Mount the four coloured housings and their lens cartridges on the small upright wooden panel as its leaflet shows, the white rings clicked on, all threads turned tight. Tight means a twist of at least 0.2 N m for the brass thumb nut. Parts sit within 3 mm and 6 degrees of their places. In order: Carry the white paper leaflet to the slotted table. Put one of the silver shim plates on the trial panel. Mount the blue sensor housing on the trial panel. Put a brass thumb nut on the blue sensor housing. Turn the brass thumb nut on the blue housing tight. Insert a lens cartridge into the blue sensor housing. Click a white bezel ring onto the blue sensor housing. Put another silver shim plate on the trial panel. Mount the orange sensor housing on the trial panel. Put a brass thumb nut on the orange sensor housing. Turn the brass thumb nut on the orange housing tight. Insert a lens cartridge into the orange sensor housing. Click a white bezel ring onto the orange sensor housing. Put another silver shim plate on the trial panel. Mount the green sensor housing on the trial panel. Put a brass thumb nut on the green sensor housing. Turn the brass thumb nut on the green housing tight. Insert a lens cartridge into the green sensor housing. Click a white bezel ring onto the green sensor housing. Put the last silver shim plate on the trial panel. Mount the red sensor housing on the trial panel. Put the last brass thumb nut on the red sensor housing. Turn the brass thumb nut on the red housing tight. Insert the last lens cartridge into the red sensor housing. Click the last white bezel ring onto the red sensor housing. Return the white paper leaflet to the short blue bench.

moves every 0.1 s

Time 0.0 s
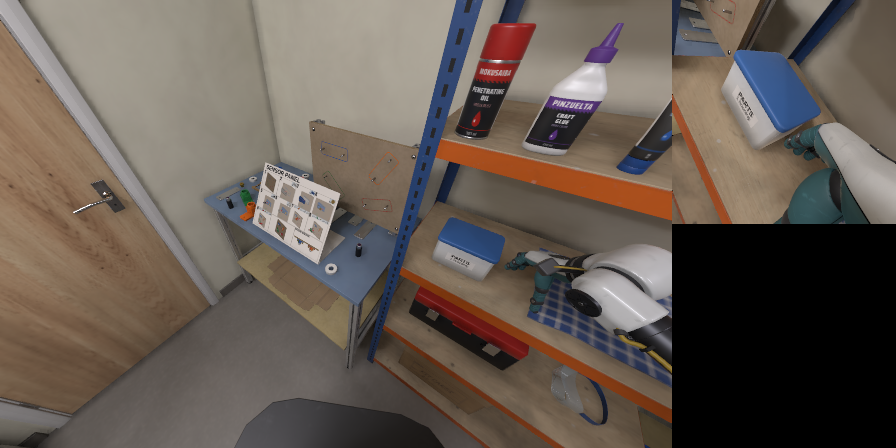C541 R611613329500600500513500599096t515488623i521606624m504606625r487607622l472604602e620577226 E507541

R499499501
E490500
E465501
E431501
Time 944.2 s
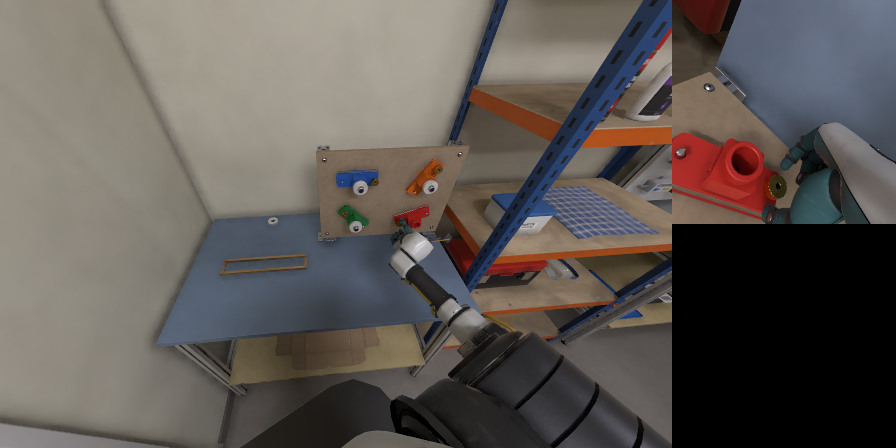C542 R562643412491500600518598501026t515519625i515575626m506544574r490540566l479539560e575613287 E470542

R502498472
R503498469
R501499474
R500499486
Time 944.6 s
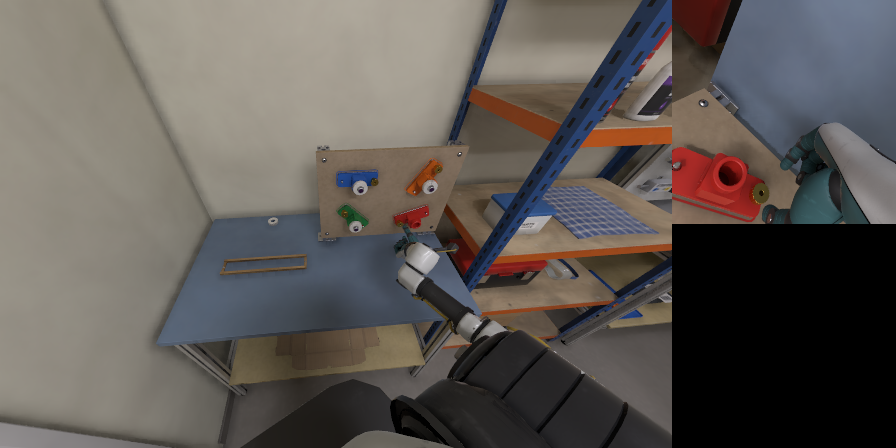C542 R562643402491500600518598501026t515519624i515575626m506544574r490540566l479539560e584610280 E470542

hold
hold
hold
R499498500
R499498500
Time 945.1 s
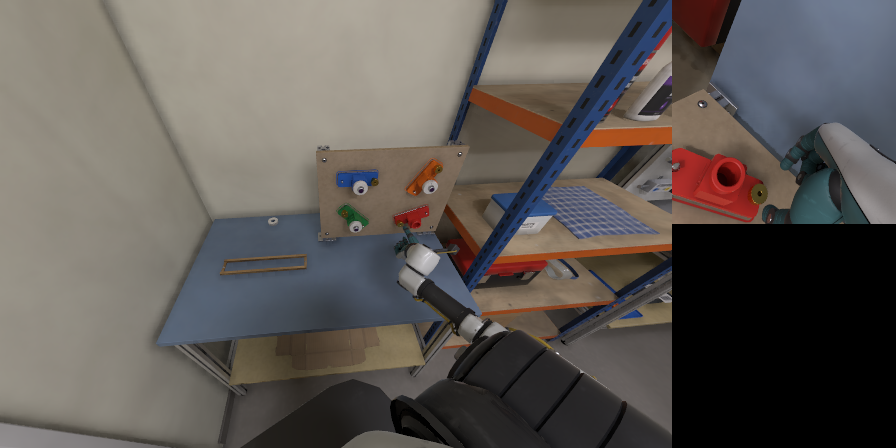C542 R563643401491500600518598501026t515519624i515575626m506544574r490540566l479539560e585610279 E470542

hold
hold
R499499500
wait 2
Rt500499500i500501500m500500501
Rt500493501i501509501m500501509
Rt500482502i501519501m499509532
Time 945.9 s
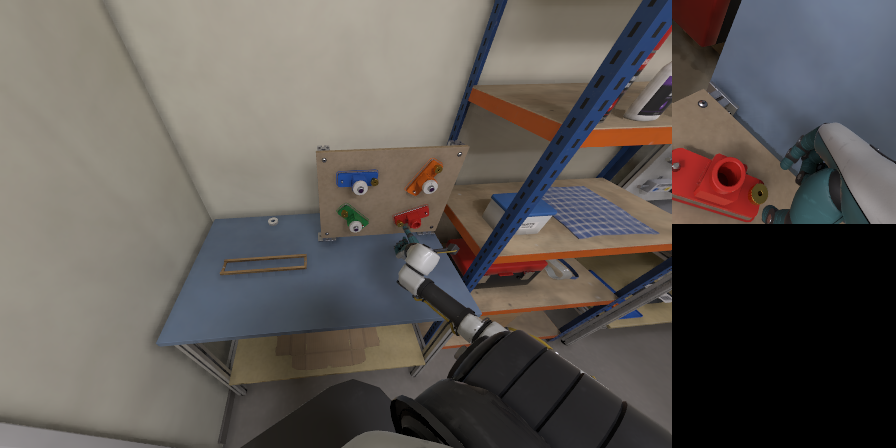C542 R563643402491500600518598501029t515517625i515578626m506544577r490540566l479539560e584610279 E470542

Rt500475500i505525499m499537547
Rt500477497i506520497m501559538
Rm501552517
Ri504504499m501526501
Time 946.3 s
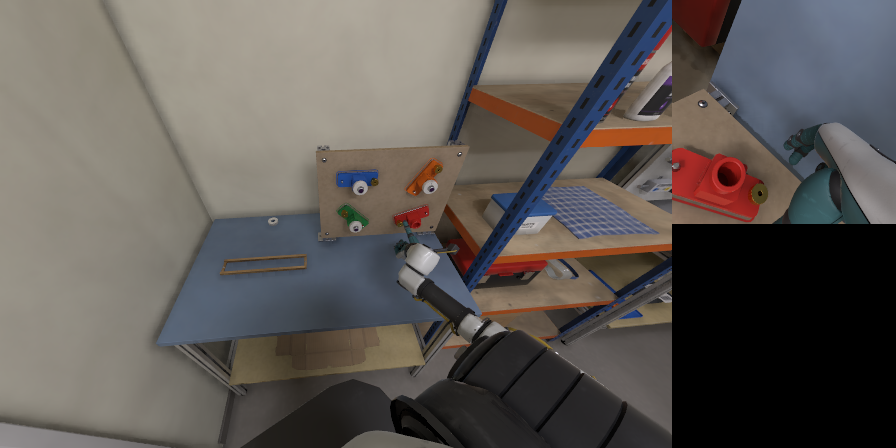C542 R563643402491500600518598501096t515490624i521604624m506597626r490540566l479539560e584610279 E470542

Rm500509499
hold
hold
hold
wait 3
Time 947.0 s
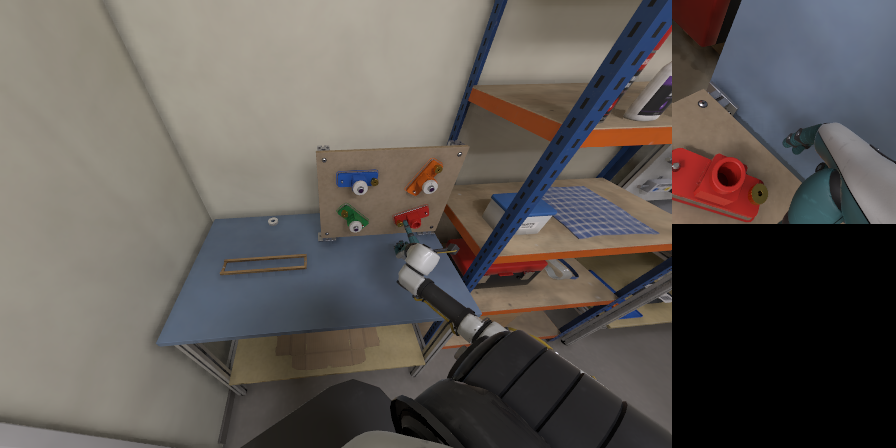C542 R563643402491500600518598501096t515487623i524606624m506606625r490540566l479539560e584610279 E470542

R508509486495505501500t500513501i500488501m500491500
R517520472490510503500t500517501i500484501m500488500
R521523466488513504500t500515501i500487500m500488500
R517517471489514505500t500513500i500489500m500488500
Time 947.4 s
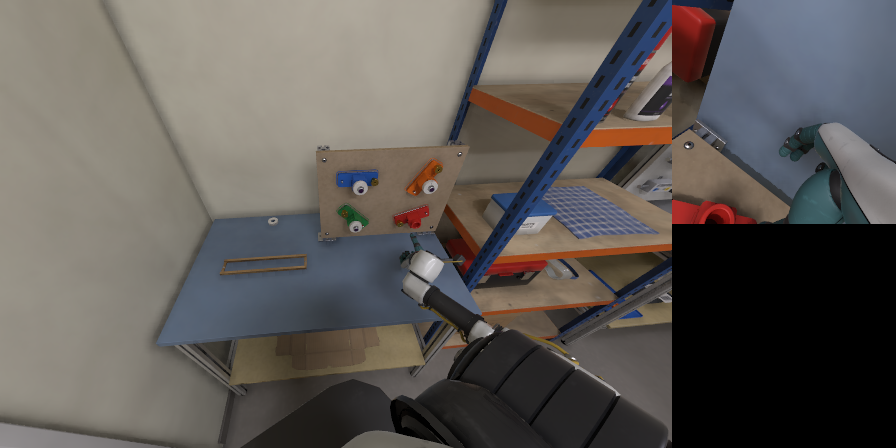C542 R569651392504512599513598488072t515504624i524589625m506593625r490540566l479539560e588607276 E470542

R504504484493513509500t500513500i500487500m500488500
R492494497496513512500t500512500i500487500m500488500
R485488505498514514500t500510500i500490500m500488500
R482487506498514514500t500502500i500495500m500490500
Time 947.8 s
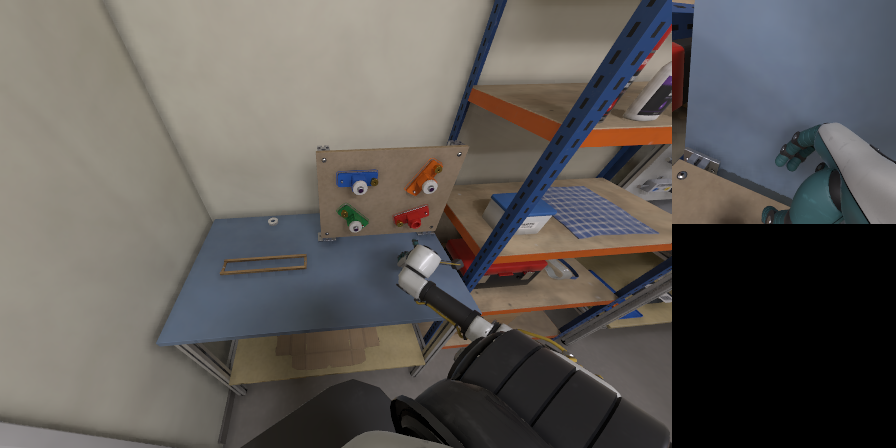C542 R568650390519519596494598481043t515518624i524575625m506578625r490540566l479539560e588607277 E470542

R481487505498513514500t500502500m500495500
R481487504498512514500t500499500m501500500
R480486503497513515500t501507499i500496499m500498499r500500499l500501499
R478485502497513515500t500502500i500499500m500498500r500499500
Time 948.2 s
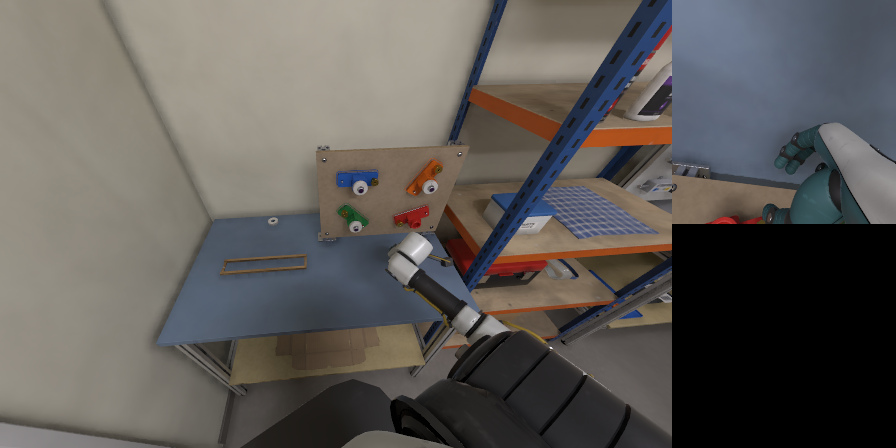C542 R561645391531527591472594481037t515521624i524572625m506574625r490540566l479539559e583610282 E470542

R476484501497512515500t500507499i500497499m500496499r500500499
R476484500496511515500t500499501i500502501m500500501r500500501l500500501
R475482500496511515500
R474480499495512515500
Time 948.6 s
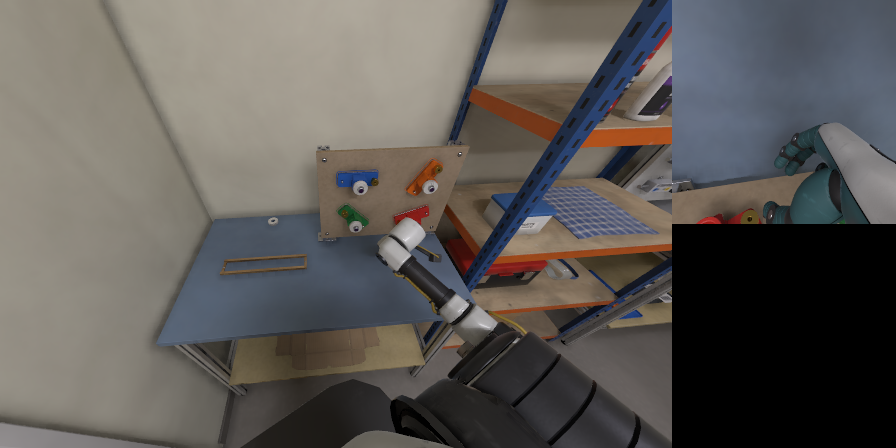C542 R552640391538539584451585483037t515521625i524573626m506573626r490540566l478539560e578611287 E470542

R471478498495511515500t500499500
R470476497494511515500
R468474495494510516500
R467471494493510516500
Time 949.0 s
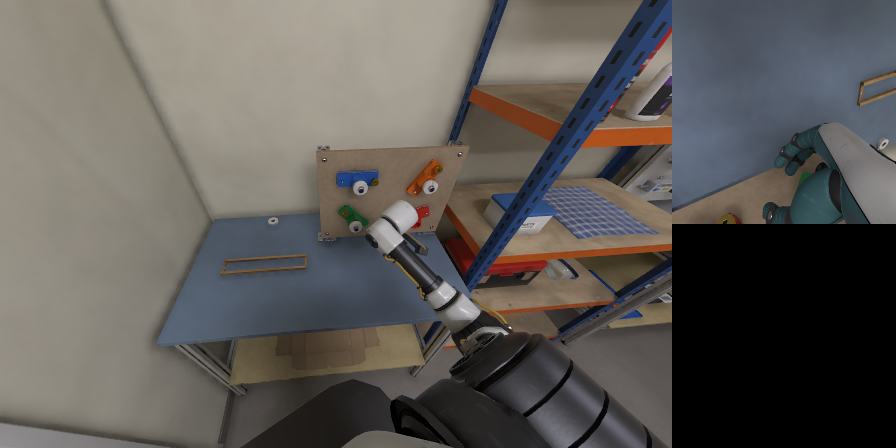C542 R541631390540553575432572485037t515521625i524573626m506573626r490540566l478539560e572612294 E470542

R466467492493509516500
R464464491492508516500
R464461488492508515500
R466461488493507513500
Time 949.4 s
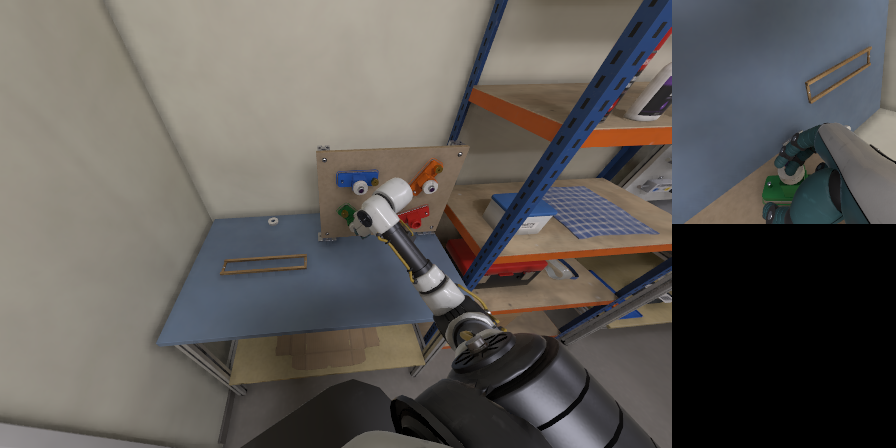C542 R527618385535568564417554487037t515521625i524573626m506573626r490540566l478539560e564611302 E470542

R477473491495504509500
hold
R499497498
hold
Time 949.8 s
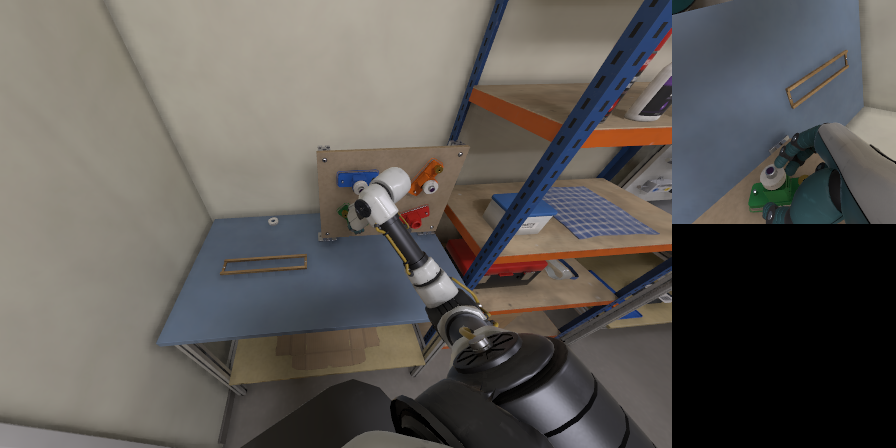C542 R523614384532572561414549487037t515521625i524573626m506573626r490540566l478539560e561610305 E470542

hold
hold
hold
R498499499
hold
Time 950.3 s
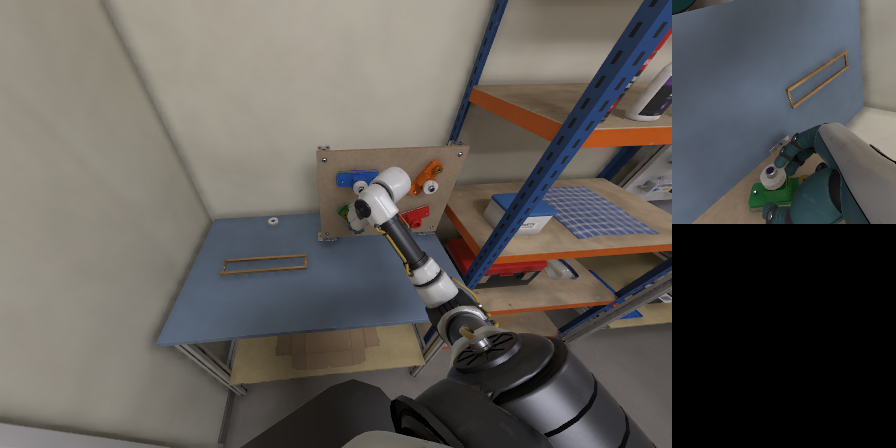C542 R523614384532572561414549487037t515521625i524573626m506573626r490540566l478539560e560610305 E470542

hold
hold
B501500504
B506501514
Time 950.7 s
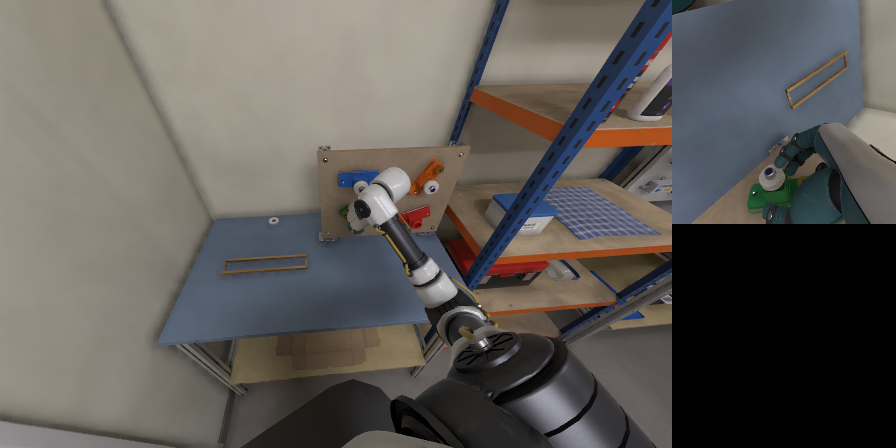C542 R523614384532572561414549487037t515521625i524573626m506573626r490540566l478539560e560610305 E470542

B512503529
B518505544
B523506557
B527507566
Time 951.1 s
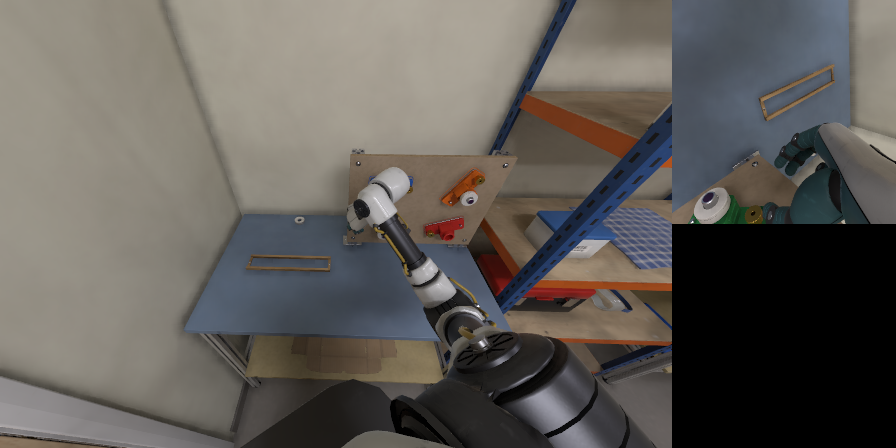C542 R523614384532572561414549487037t515521625i524573626m506573626r490540566l478539560e562610303 E470542

B530508572
B530508574
B529508572
B527508567
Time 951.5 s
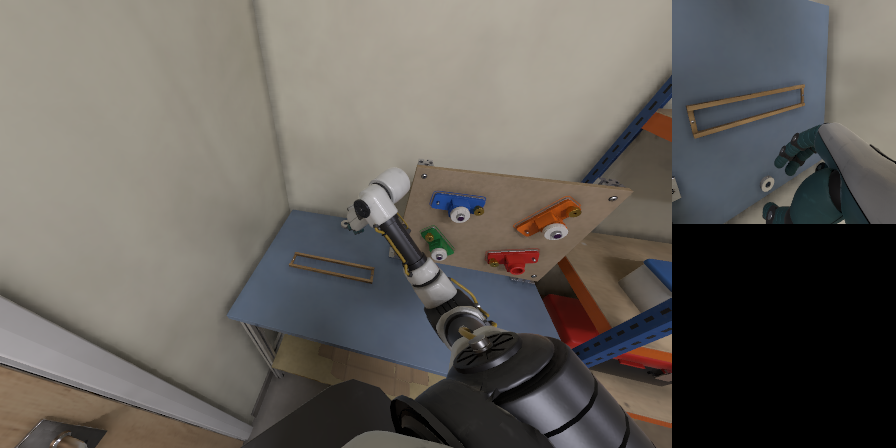C542 R523614383532572561414549487037t515521625i524573626m506573626r490540566l478539560e563610302 E470542

B524506558
B519505547
B513503533
B507501516
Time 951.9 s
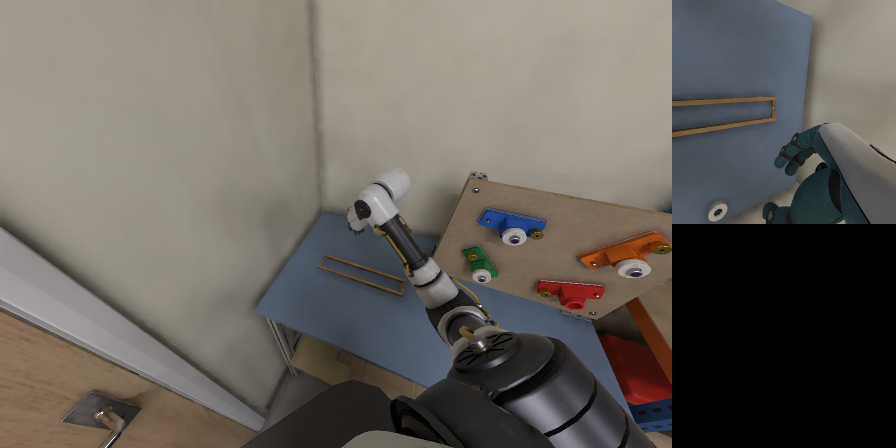C542 R524614383532572561414549487037t515521625i524573626m506573626r490540566l478539560e562610303 E470542

hold
hold
hold
hold
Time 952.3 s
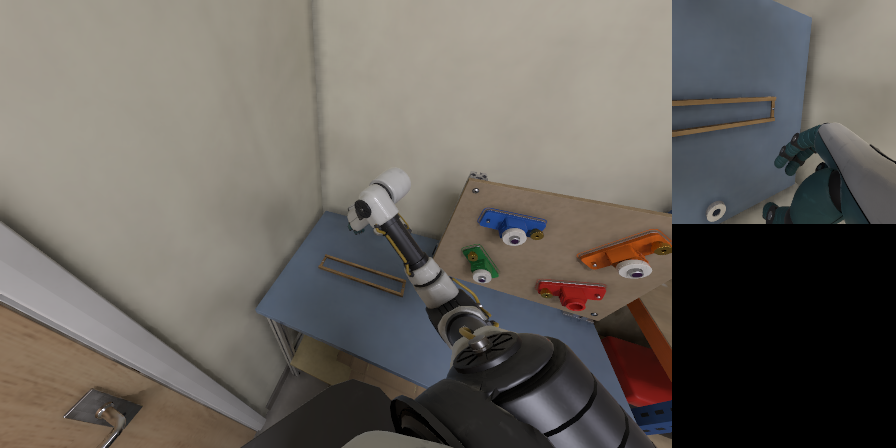C542 R523614384532572561414549487037t515521625i524573626m506573626r490540566l478539560e560610306 E470542

R497499500
hold
hold
hold
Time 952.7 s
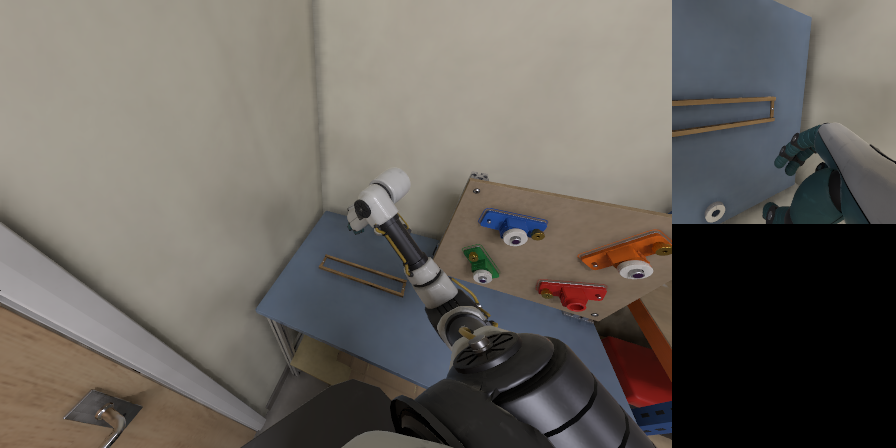C542 R523614384532572561414549487037t515521625i524573626m506573626r490540566l478539560e560610305 E470542

hold
R499500499
R499506499e503506500
R499514499e504514501
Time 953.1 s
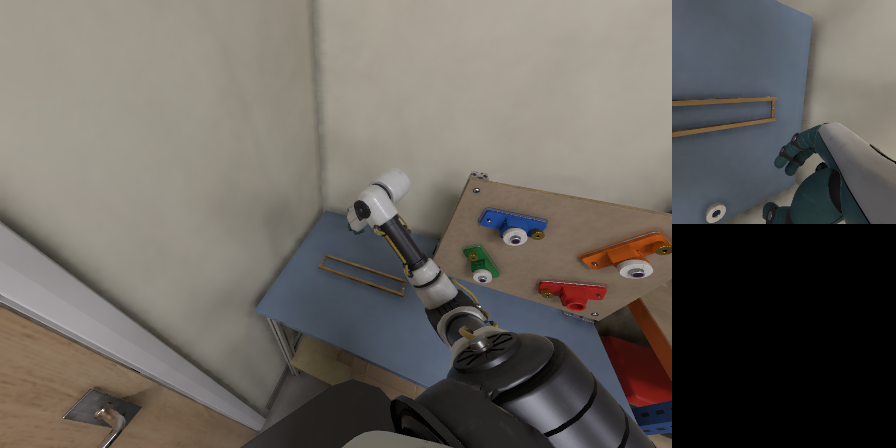C542 R523615384532572561414549487037t515521625i524573626m506573626r490540566l478539560e560610305 E470542

R499521499e505522501
R499525499e505524501
R499528499e504525499
R499526499e505523500
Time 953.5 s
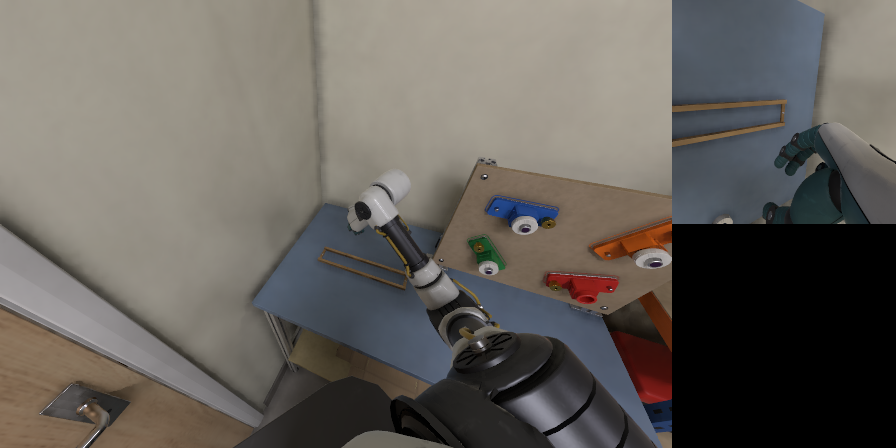C542 R524615383532572561414549487037t515521625i524573626m506573626r490540566l478539560e562610304 E470542

R499522499500500500500e505522501
R499520499e506521503
R499522499e506521502
R499521499e506521502
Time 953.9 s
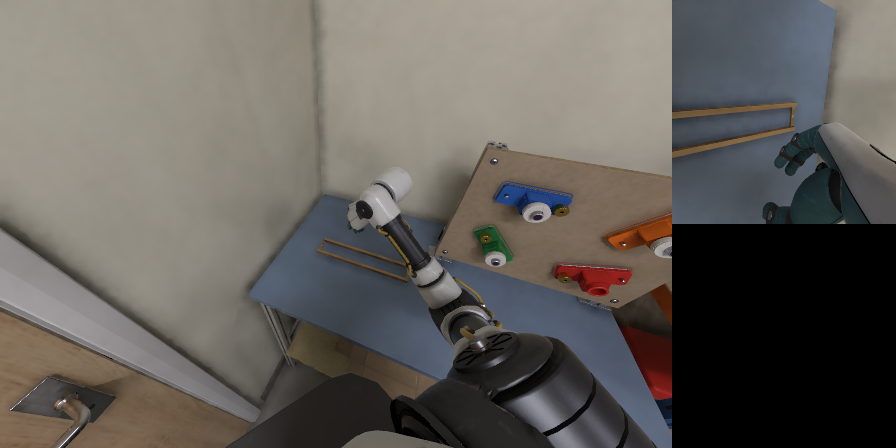C543 R525615381532572561414549487037t515521625i524573626m506573626r490540566l478539560e564609302 E470542

R499522499e507520502
R499520499e508519503
R500522499e508520502
R500520499e509519503
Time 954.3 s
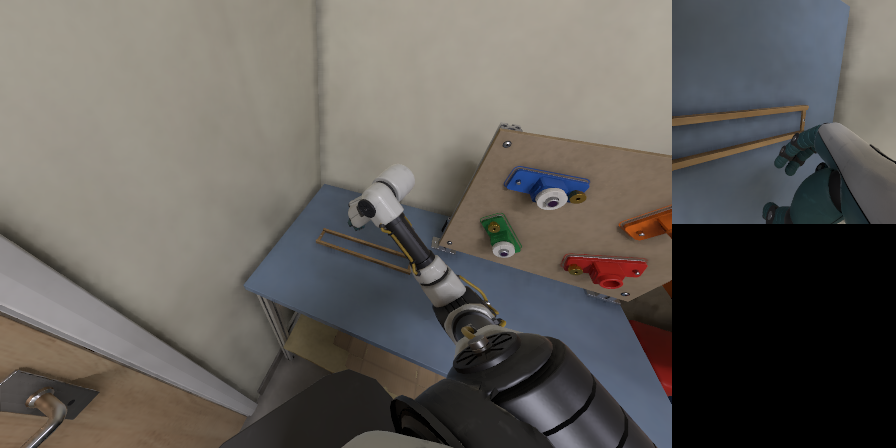C544 R526615378532572561414549487037t515521625i524573626m506573626r490540566l478539560e567608301 E470542

R499521499e509519503
R499517499e510517505
R499511499e511512506
R499503499
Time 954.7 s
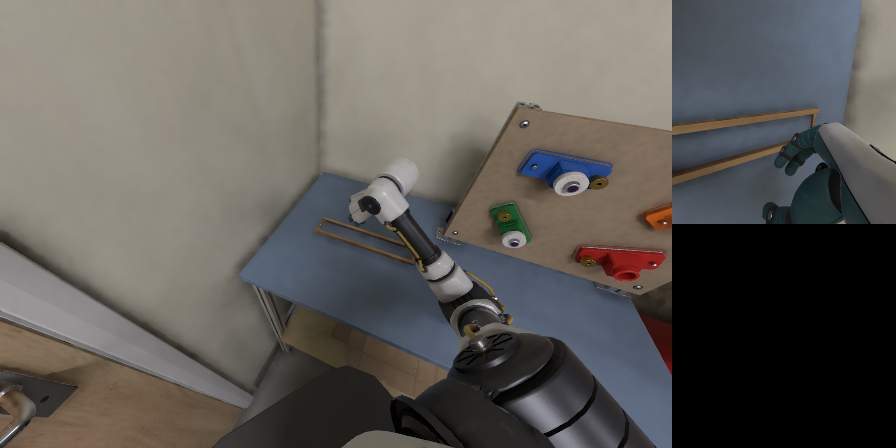C546 R528612375532572561414549487037t515521625i524573626m506573626r490540566l478539560e572605299 E470542

hold
hold
hold
hold
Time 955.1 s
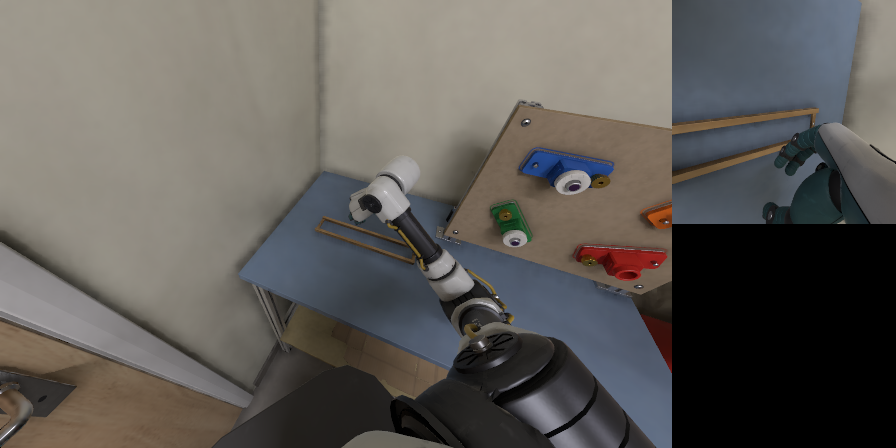C546 R528611376532572561414549487037t515521625i524573626m506573626r490540566l478539560e572606300 E470542

hold
R505499505500507502500
R510498511499515503500
R514497515498520504500
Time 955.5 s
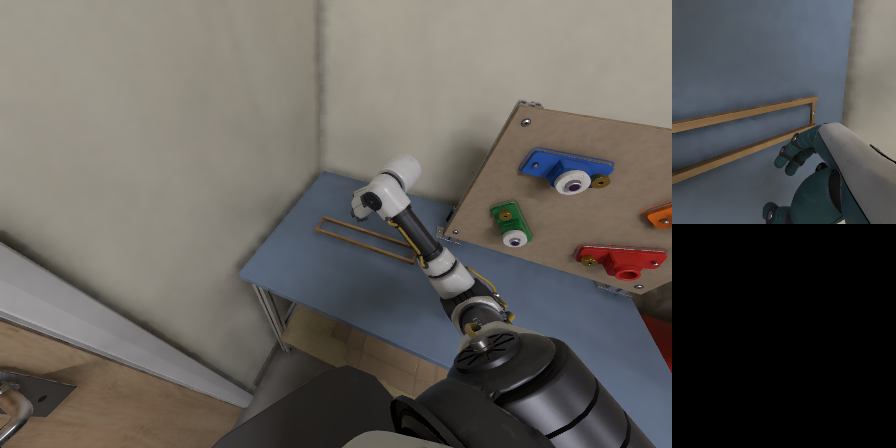C546 R531611378538574556412547498037t515521625i524573626m506573626r490540566l478539560e572605301 E470542

R513498515498520504500
R514498515499520504500
R514497514499520504500
R514497512499520504500
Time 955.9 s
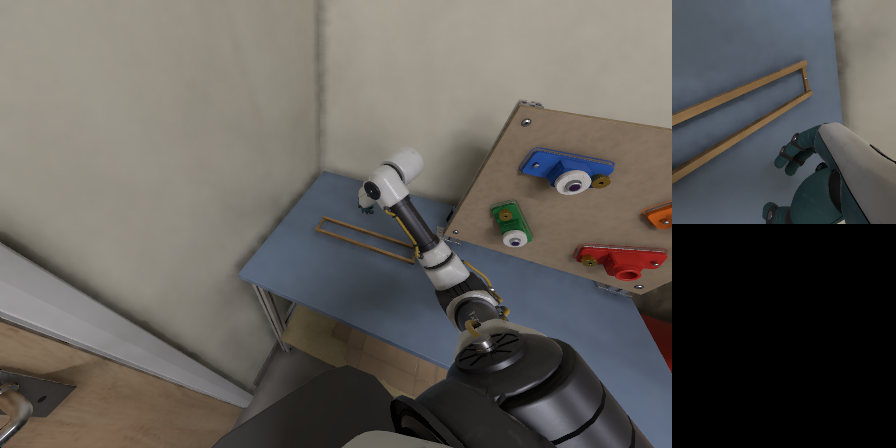C546 R537611384547578542412542521037t515521625i524573626m506573626r490540566l478539560e570604303 E470542

R514497511499520504500
R514497511500520504500
R513496511500520505500
R514496511500520505500
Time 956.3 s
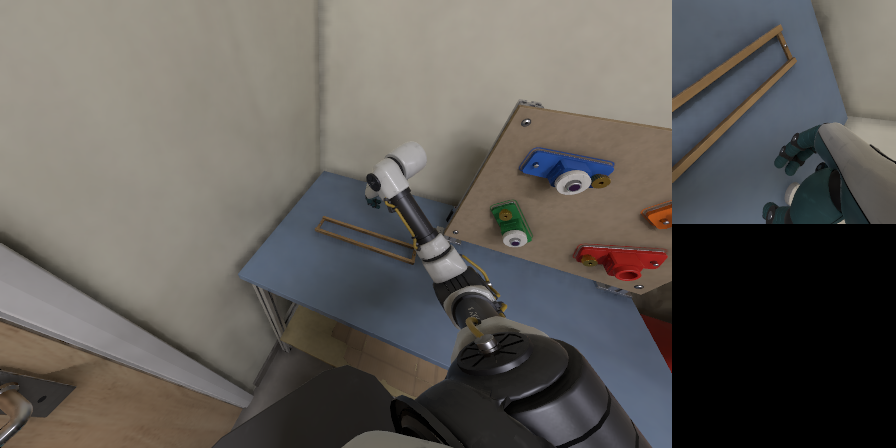C546 R543611388551581528418536544037t515521625i524573626m506573626r490540566l478539560e569602306 E470542

R514496510500520504500
R514496510500519504500
R513496509500519504500
R513496509500520504500
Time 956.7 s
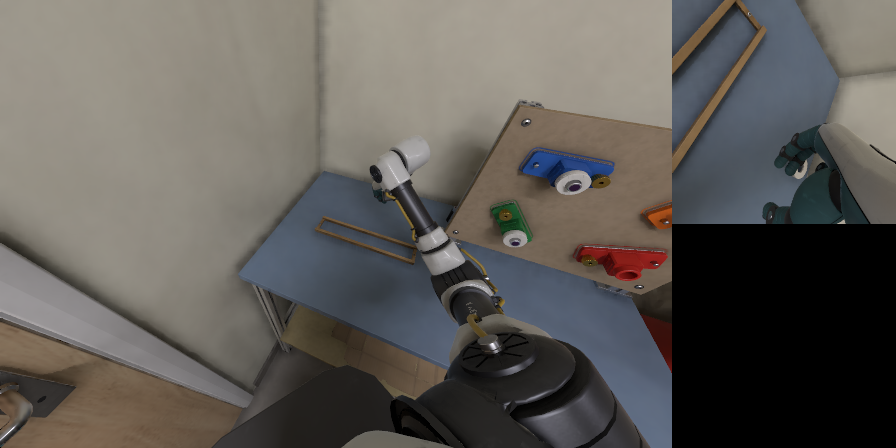C546 R548610392552584514430532564037t515521625i524573626m506573626r490540566l478539560e567600309 E470542

R513496508501520505500
R513496509501520505500
R514495508501520504500
R513495508501520504500
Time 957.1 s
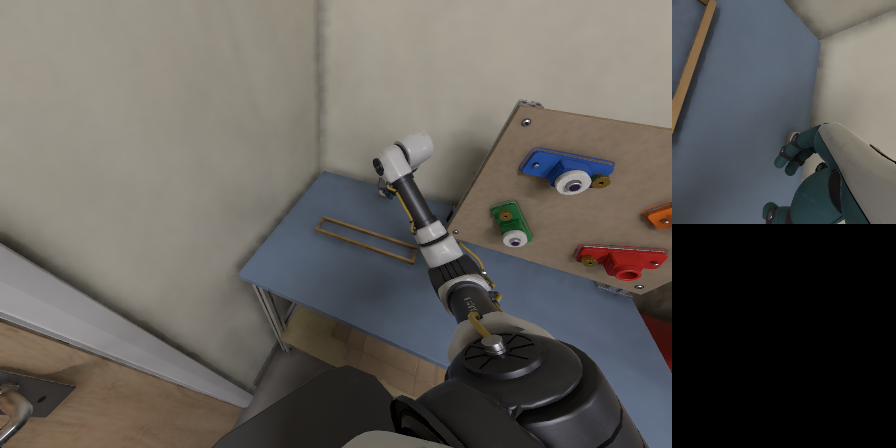C546 R553609395548588500449528581037t515521625i524573626m506573626r490540566l478539560e566598311 E470542

R513495507501520504500
R513495507501519504500
R514495507502520504500
R513495506502520504500
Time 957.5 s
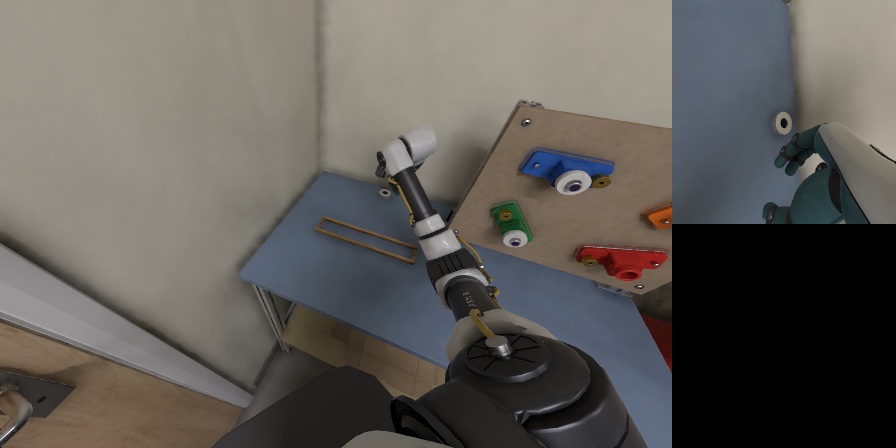C546 R559608398541590490470524592037t515521625i524573626m506573626r490540566l478539560e564596314 E470542

R513495506502520504500
R513495506502520504500
R513495505502520504500
R513496505502519503500
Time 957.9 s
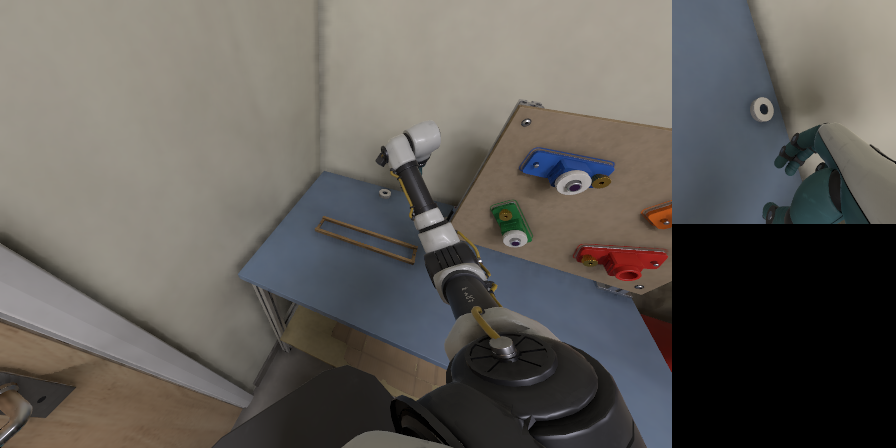C546 R563607400532593482495521598037t515521625i524573626m506573626r490540566l478539560e563594316 E470542

R514496504502519503500
R514496504503520503500
R514495504503520503500
R513495503503520503500
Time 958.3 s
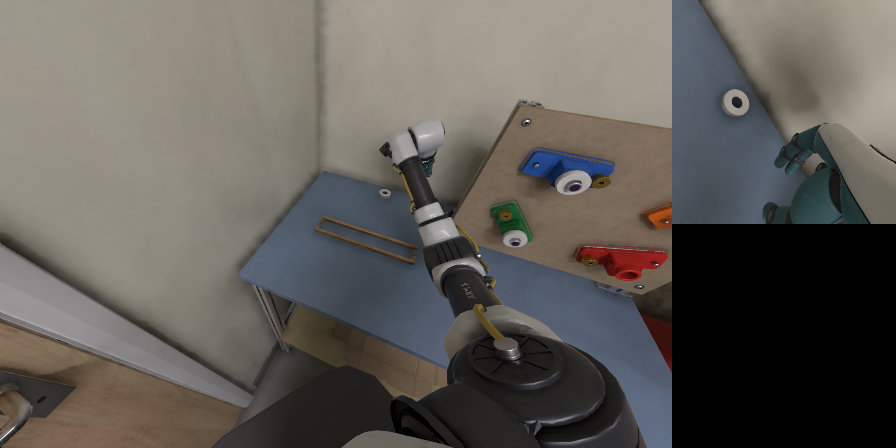C546 R569606402522595477520518596037t515521625i524573626m506573626r490540566l478539560e562591318 E470542

R513495503503520503500
R513496502503520503500
R514496502503520502500
R514496501503520502500
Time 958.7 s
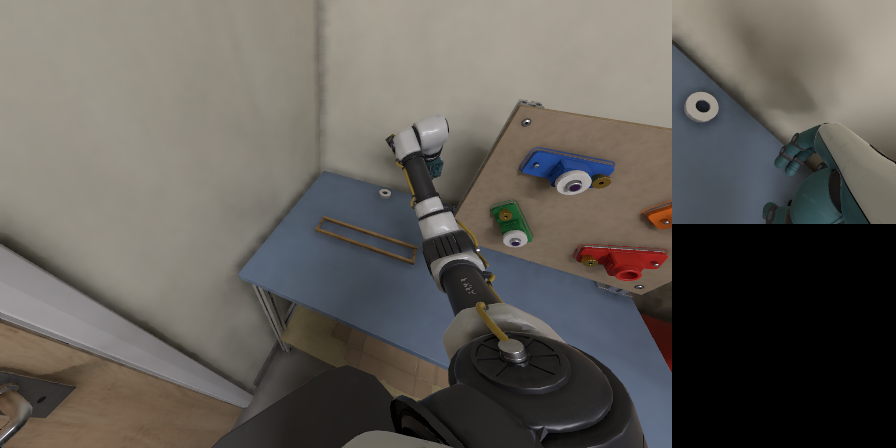C546 R573605404513596476542516589037t515521625i524573626m506573626r490540566l478539560e561589320 E470542

R514496501503520502500
R515496500503520502500
R516498499502520501500
R517499498503520500500
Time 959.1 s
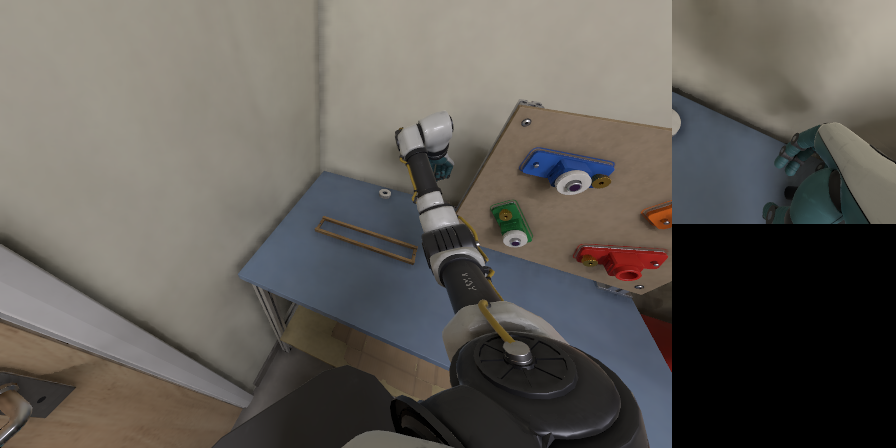C546 R579605404503597477567515573037t515521625i524573626m506573626r490540566l478539560e560586322 E470542

R517500497503520500500
R518500496503520499500
R519500495503520499500
R519500495503520498500
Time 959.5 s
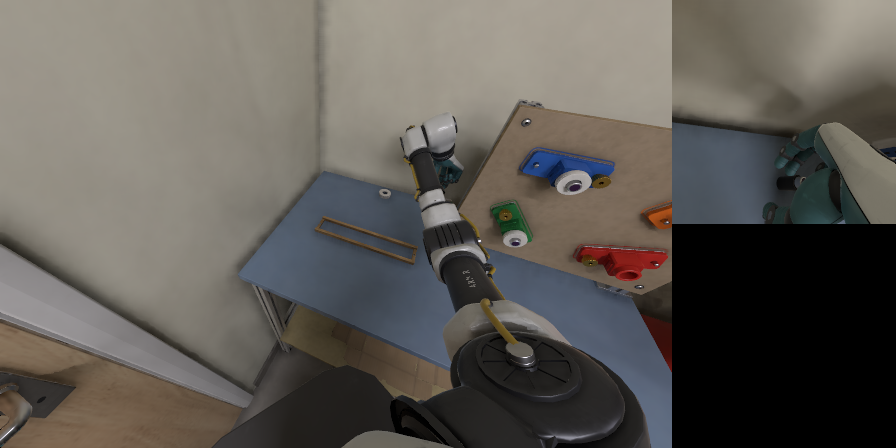C546 R585606404499598481582512555037t515521625i524573626m506573626r490540566l478539560e560584323 E470542

R519499494504519497500
R512499495502512498500
R505499497501505499500
hold
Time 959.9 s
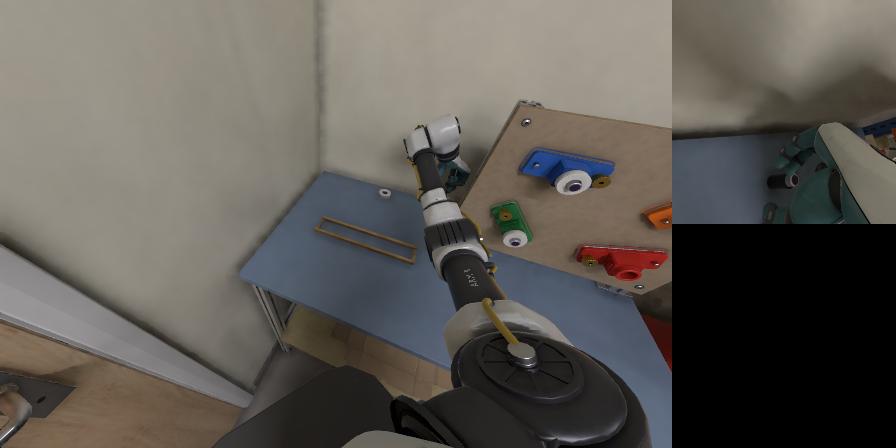C546 R591606403498599484591509540037t515521625i524573626m506573626r490540566l478539560e560583324 E470542

hold
R499498498
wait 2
R500498497
hold
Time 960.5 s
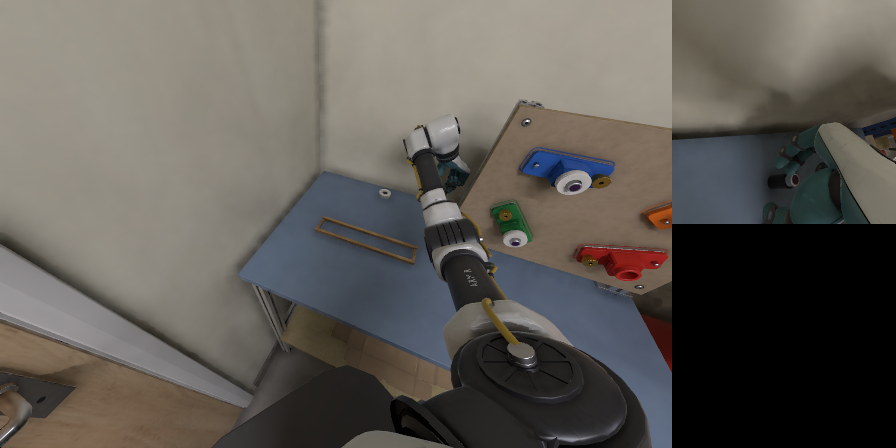C546 R591606403498599484591508540037t515521625i524573626m506573626r490540566l478539560e560583324 E470542

hold
hold
R508497495501508499500
R517497491502516497500
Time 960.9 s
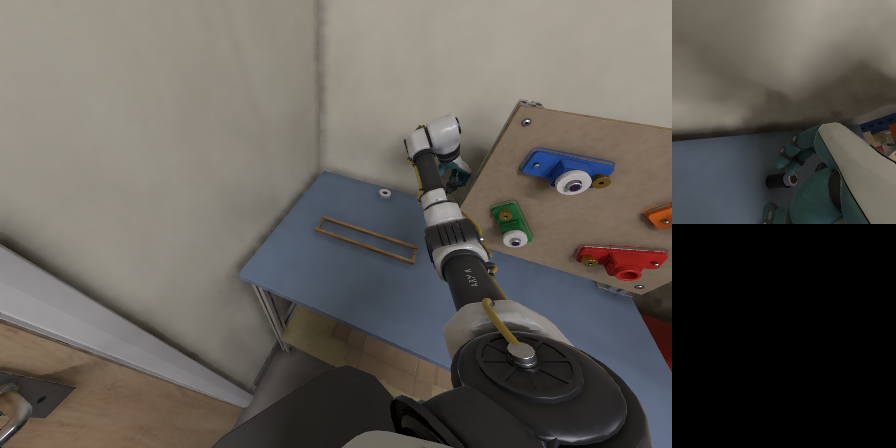C546 R593606402498599485593508535037t515521625i524573626m506573626r490540566l478539560e561583324 E470542

R524498487503520496500
R524500485502520496500
R524502482500520496500
R521503482499518496500
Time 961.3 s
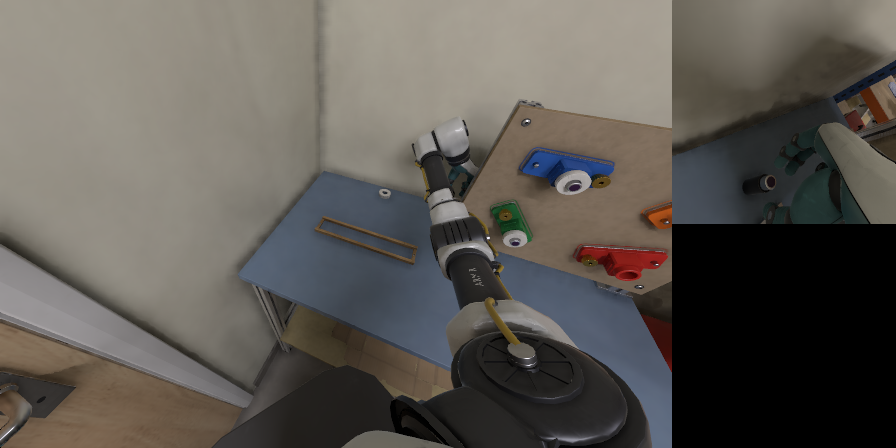C546 R602607397499599487600502508037t515521625i524573626m506573626r490540566l478539560e563581324 E470542

R514502487499512497500
hold
hold
hold
hold
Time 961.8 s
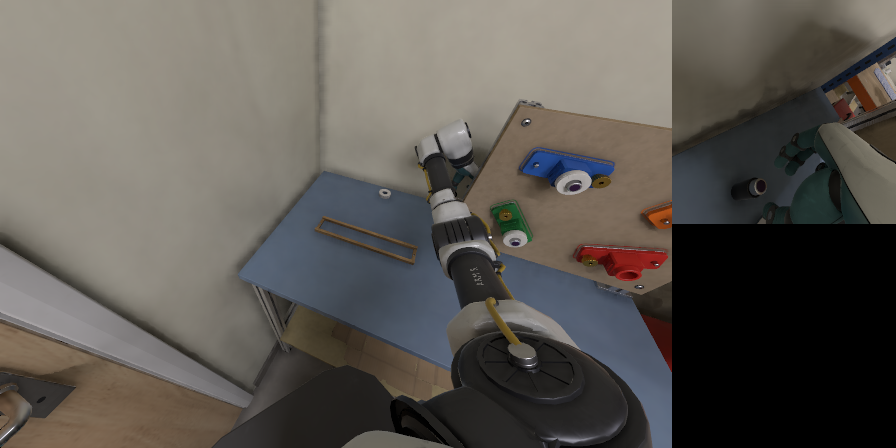C546 R605608395500599486600500501037t515521625i524573626m506573626r490540566l478539560e563581324 E470542

R502510497504505500500
R504521497507509500500
R504523497506508500500
R501517498
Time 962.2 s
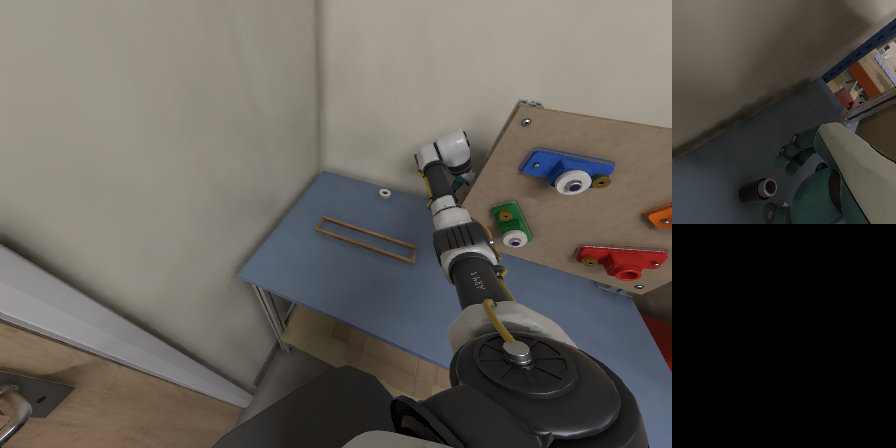C546 R606615395499600492600500493037t515521625i524573626m506573626r490540566l478539560e565583322 E470542

R499512498
R499509498
R499504498
hold
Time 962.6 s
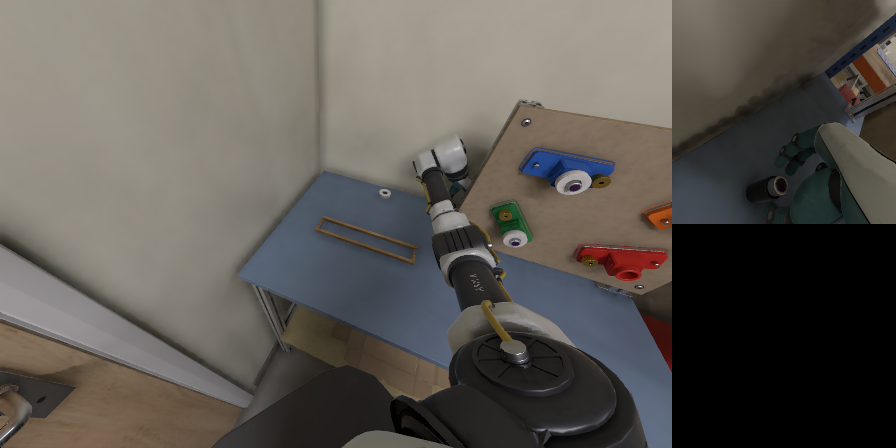C546 R606619395499600493600500492037t515521625i524573626m506573626r490540566l478539560e565585321 E470542

hold
hold
Rt500506500i500493500m500494500
hold
Rt500505500i500493500m500494500
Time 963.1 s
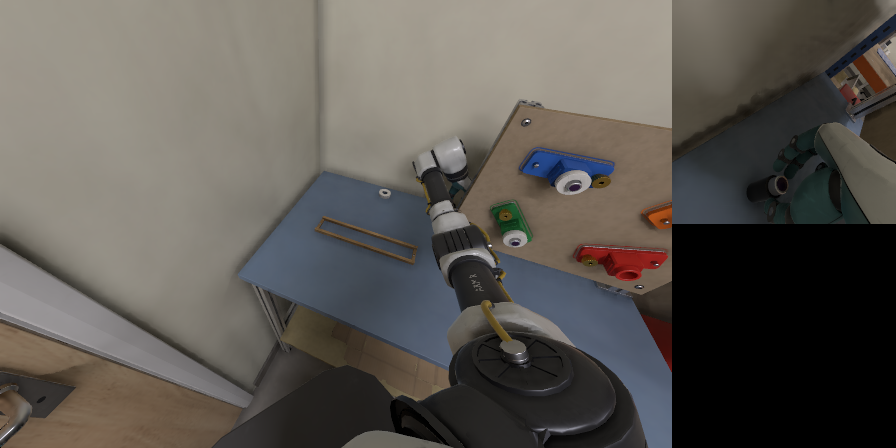C546 R606619395499600493600500492027t515526625i524567626m506568626r490540566l478539560e565585321 E470542

Rt500505500i500493500m500494500
Rt500505500i500493500m500494500
Rt500505500i500493500m500494500
Rt500505500i500493500m500494500
